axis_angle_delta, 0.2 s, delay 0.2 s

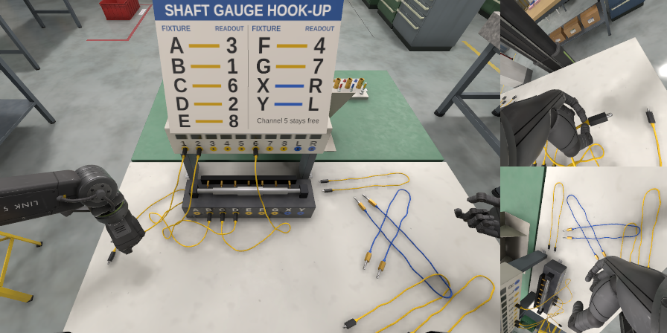R 358 -439 314, 36 92 -16, 1 -17 -99, 24, tips 13 14 90, 13 64 91, 5 37 62, -8 34 55, -18 33 50. L 347 309 160, 30 19 -93, 82 45 36, 0, tips 14 -32 91, 17 -45 92, 5 -38 52, -9 -36 47, -18 -35 43. Base. Head 0 53. Camera 127 -1 752, 61 0 -80, 0 -100 0

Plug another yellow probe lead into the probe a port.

right position: 0.0 0.0 0.0; gripper: 2.4; thumb: 0.0 -0.1 0.1; middle: 0.0 0.0 0.0; ring: 0.0 0.0 0.0; little: 0.1 0.0 -0.1
left position: -0.3 -3.7 0.5; rotation: -0.17 -0.26 -0.95 21.1; thumb: 0.1 -0.9 -0.5; index: 0.0 0.8 -0.5; ring: 0.0 0.0 0.0; little: 0.0 0.0 0.0
base: 0.0 0.0 0.0
